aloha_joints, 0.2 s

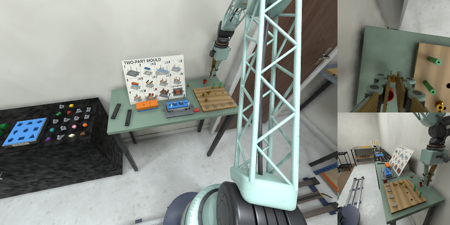R joints 21 52 79 0 49 69, 895 -329 84, 1 0 -100, -100 0 -1, 10. Torso joints 161. Camera 56 195 726, 63 -13 -76, -20 -98 0
[0.364, 0.901, 1.384, 0.003, 0.847, 1.201, 0.06, 0.161]

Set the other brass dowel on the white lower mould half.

[0.349, 0.831, 1.485, 0.002, 0.827, 1.216, 0.00, 0.161]
